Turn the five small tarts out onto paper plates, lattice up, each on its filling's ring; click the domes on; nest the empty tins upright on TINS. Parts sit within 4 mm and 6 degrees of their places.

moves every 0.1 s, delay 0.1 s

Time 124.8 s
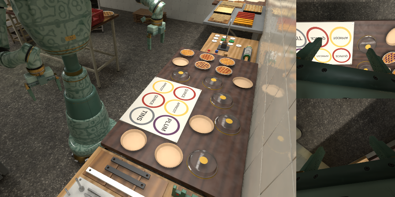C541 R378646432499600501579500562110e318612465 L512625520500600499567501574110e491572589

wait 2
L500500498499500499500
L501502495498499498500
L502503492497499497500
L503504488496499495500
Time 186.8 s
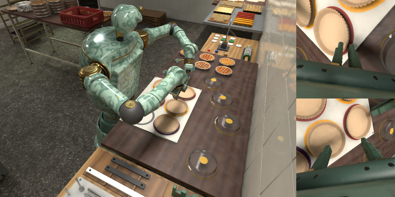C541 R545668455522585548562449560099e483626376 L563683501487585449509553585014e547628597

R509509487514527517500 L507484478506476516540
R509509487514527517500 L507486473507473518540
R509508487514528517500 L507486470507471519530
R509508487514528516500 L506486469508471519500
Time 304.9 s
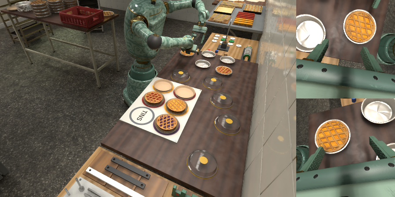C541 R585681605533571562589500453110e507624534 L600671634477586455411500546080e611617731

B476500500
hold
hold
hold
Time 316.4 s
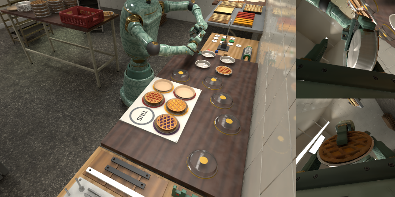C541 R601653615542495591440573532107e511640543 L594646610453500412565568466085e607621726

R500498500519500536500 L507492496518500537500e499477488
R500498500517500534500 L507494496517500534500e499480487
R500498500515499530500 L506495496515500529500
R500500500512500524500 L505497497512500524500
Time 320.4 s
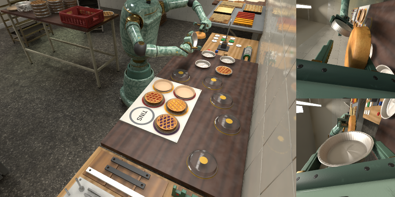C541 R587649593546508588539588472105e490638534 L608649628453500412500600500056e605617736

R502525529463493463500 L511507530500500500497e495509520
R502527530463491465500 L510506527
R502527531465488469500 L508505523500500500497
R502527531469488477500e522488506 L506504518
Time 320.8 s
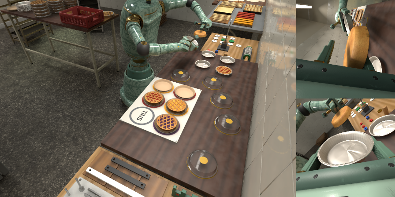C541 R588661605544532584579532447105e496637536 L612652640453500412500600500051e603620743

R502527531472489484500e525482507 L505503514500500500497e497508509
R501527530476491492500e528479510 L503502509e498508507
R501526529481494499500e531477513 L502501506500500500497
R501523526485497503500
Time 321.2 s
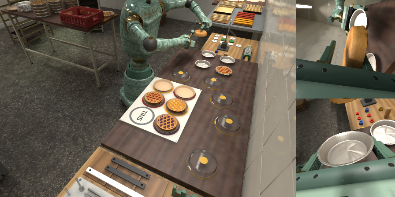C541 R590673618538555574589501454105e508629540 L614654644453500412500600500045e602622746

R500520522488499505500 L499499500500500500497
R500515517490500504500 L499499500
R500512514492501503500 L499499500500500500497
R499509509495501503500
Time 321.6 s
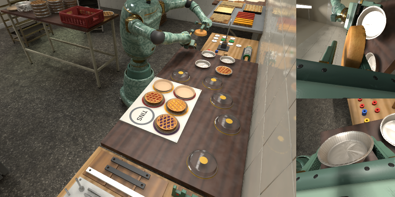C541 R590681626534568565589499454105e519621546 L614654644453500412500600500039e602622746

R499507505 L499499500500500500497
R500509502499500501500
R500512501 L499499500500500499497
R500511501
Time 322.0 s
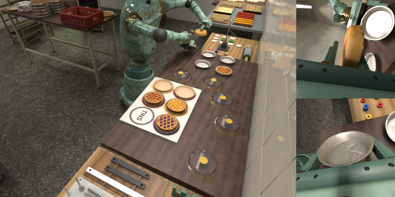C541 R590685627533571563589500454105e521621548 L614654644453501412500600501034e602622747

R499508501500500500510 L500499500500500500497
R499503500
L499500500500500500497
hold
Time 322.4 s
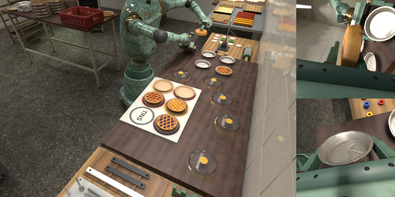C541 R590687628533571563589500454110e521622548 L614654644453501412500600501028e602622746

L499499501499500500497
hold
L500499500500500500497
hold
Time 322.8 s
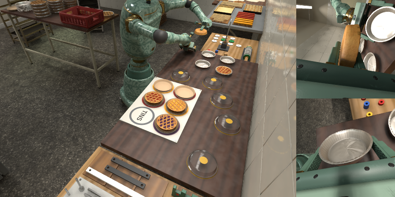C541 R590687628533571563589500454110e521622548 L614654644453500412500600500022e602622746

L499499500500500500497
hold
R499500500
R498502498498500501500 L499499500499500497500
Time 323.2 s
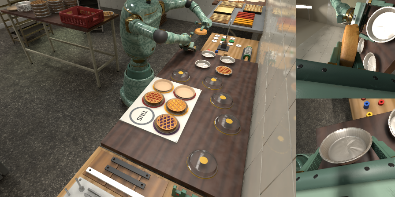C541 R590687627533571563589500454110e521622548 L614654644453500412500600500020e602622746

R497504495495500502500 L499499500497500494497
R496505492491500504500 L500500501494500488496
R494507490488500506500 L500500501491500482508
R494506490486500507500 L500499500487500475500
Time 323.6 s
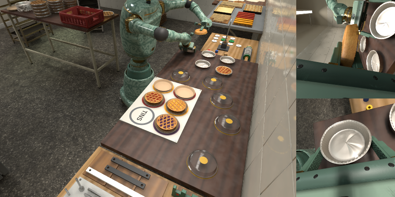C541 R588690624528579554589500454110e523617550 L614654644453500412517598491018e602624747

R494505492484500508500 L499499500484501469508
R496504494483500508500 L499499501482500464500
R496503495483500508500 L500499501480500461500
R496502495484500508500 L499499500479500459500
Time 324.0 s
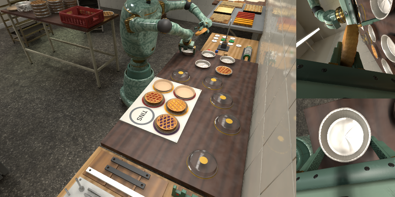C541 R587692621518593533589499454110e530606559 L614654644453500412563571467018e601629749

R497501496484500508500 L499499500479500459500e498507503
R497501496485500508500 L499499500479500459500
R497501496487500507500 L500499501479500459500
R496504495491500504500 L500500500480500459500
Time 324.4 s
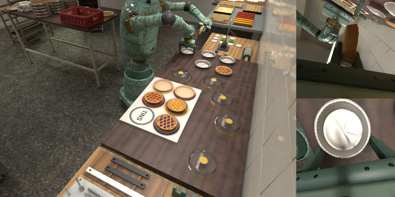C541 R585692618506599512589500454110e536600570 L614654644453500412588508453018e600633750

R497506494496500502500 L499499500480500458500
R496505493 L499499500479500458500
R495502492499500500500 L499499500479500459500
R495496492 L499499500479501459500e499507500
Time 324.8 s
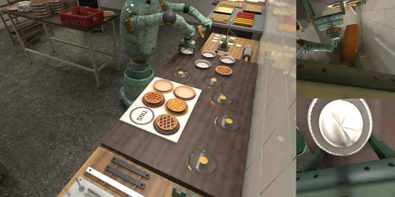C541 R584694615504600508589500454110e536600571 L614654644453500412572442462018e599637751

R496489493 L499499500479501459500
R497481495501500500500 L499499500481500462500
R498474498 L499500500482500465500
R502469507501500499500e493481504 L499499501485500471500
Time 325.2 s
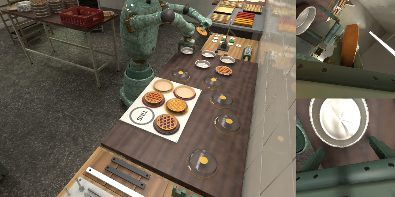C541 R583687613505600508589500454110e532596568 L614654644453500412526405486018e598640751

R506467516e497481511 L500499500488500477500
R508471518 L500499501492500484500
R507479515 L499500500495500491500
R504488510 L499499500498500496500
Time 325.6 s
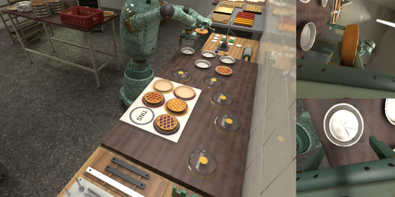C541 R586675620506599509589499453110e532590573 L614654644453500412501400499018e598642751

hold
hold
hold
hold
R498490497499500501500 L497500497
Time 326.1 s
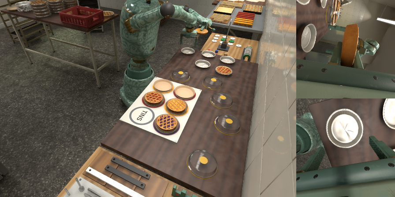C541 R587674621506599509589499454110e532589574 L614654644453500412500400499018e598642751

R496479493498500502500 L495501492
R494464488496500502500 L490501486
R495454485494500502500 L485502479
R504454485495500502500 L481504473
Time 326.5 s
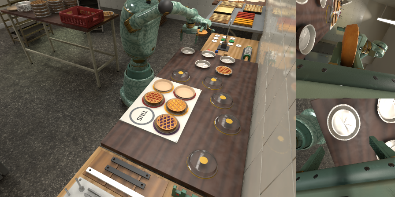C541 R585660616503600504588499453110e527582574 L610655638453500412500400499018e599643748

R513461487496500502500 L478505468e506505483
R518475490 L477506465e507505481
R518487494499500501500 L477505466
R511495497 L480504471
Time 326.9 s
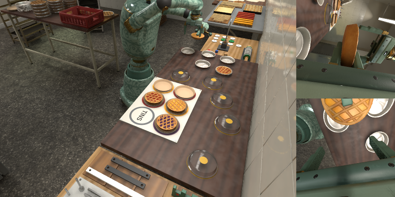C541 R592648612500600500588500453110e528579579 L601657624453500412501400499018e601646740

L484503477
L488502484
L493501490
L497500496
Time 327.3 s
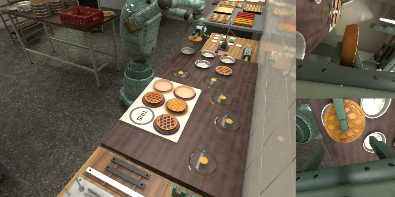C541 R593648611500600500588500453110e529579580 L595659616453500412501400499018e602649735

hold
hold
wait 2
R499505499
R500513497
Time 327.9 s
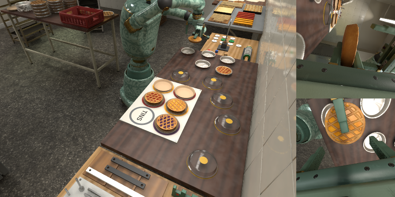C541 R593648611500600500588500453110e529580579 L595659616453500412501400499018e602649735

R501522496
R502526497
R504521503
R505513510
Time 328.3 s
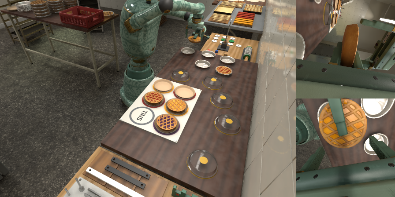C541 R593658610500600500588500453110e532585578 L595659616453500412501400499018e602649735

R507506516
R508501517
R506499514
R504499510 L499499500
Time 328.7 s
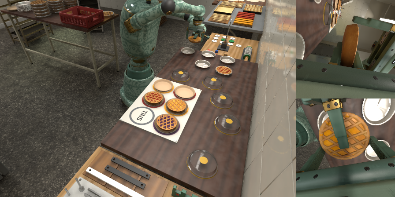C541 R597660616500600500588500453110e535587583 L595659616453500412500400499018e602649735

R502499505
hold
hold
R499500500500500500497 L499499500499500499510
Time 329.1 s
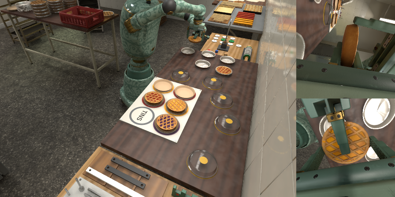C541 R598660618500600500588500453110e536587584 L595659616453500412501400499018e602649734

L499499500499500499506
L500499500500500500500
R499499500500500500497
hold
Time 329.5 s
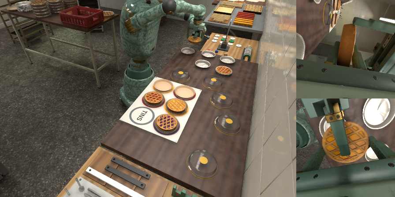C541 R598660618500600500588500453107e536587584 L595659616453500412500400500029e602649734

hold
R499500501500500500497
hold
hold
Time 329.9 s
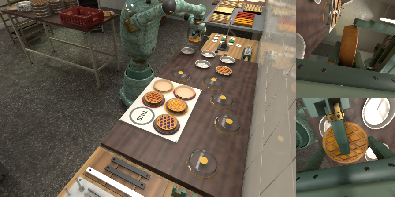C541 R598660618501600500588499453104e536587584 L595659616453500412500400500025e602649734

R499501500500500500497
hold
hold
R499501500500500500497
hold
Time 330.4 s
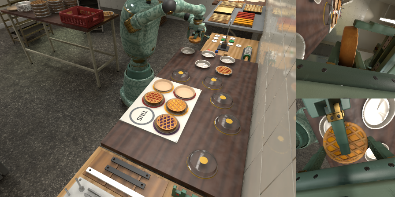C541 R598660618501600500588499453101e536587584 L595659616453500412500400499025e602649734

hold
R499500500500500500497
hold
hold
R499501501500500501497
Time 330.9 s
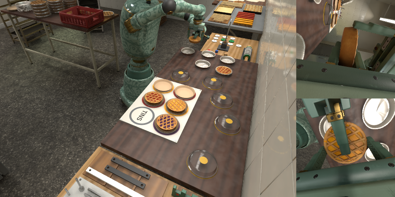C541 R598660618501600500588499453097e536587584 L595659616453500412500400500025e602649734

hold
R499500500500500500500
R499500500500500500497
hold
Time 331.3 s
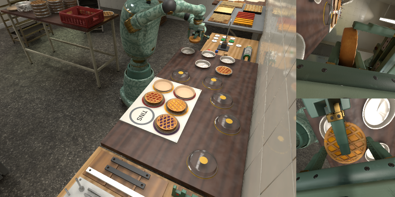C541 R598660618500600500588500453094e536587584 L595659616453500412500400500025e602649734

hold
R499500501500500500497 L499499501500500500521
hold
R500500500
hold
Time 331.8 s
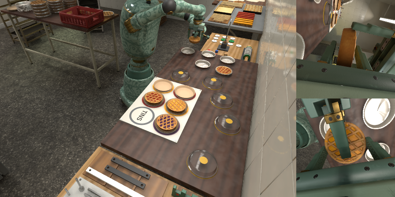C541 R598660618500600500588500453092e536587584 L595658616453500412500400500046e602649735

R499499500500500500497 L500500501
L502500505
L505499512
L510499522
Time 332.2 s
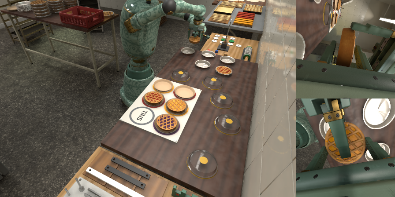C541 R598660618500600500588500453091e536587584 L596659618453500412500400499046e602648736

R500499500500500500497 L515500531
L517500534
R499499500 L516499533
R496499495500501500500e496495498 L511499525
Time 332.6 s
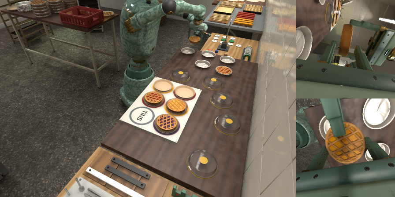C541 R598660618500600500588500453089e536587584 L603658631453500412500400499046e599646746

R492498489500503499500 L507499516
R487498480500505500497 L503499507
R483498471500507500500
R478498462500510500500
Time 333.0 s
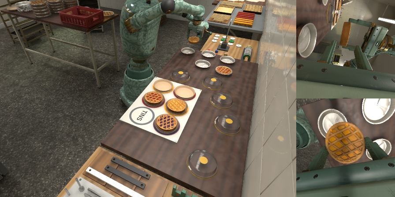C541 R594660612500600500586500448088e531584577 L606658637453500412500400500046e598646749

R474497457500511500500
R472495456500512500500
R472495455500512500500
R472495455500512501500e466500468
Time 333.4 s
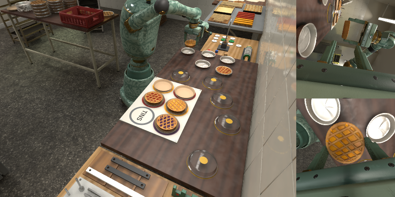C541 R582659594501600500576499435087e517581563 L606658636453500412500400500046e598646748

R472495455500512501500e465508465 L499500500
R472496454499512500500e466512467
R472496454499512500500e464515469
R472496454500512501500e464519471
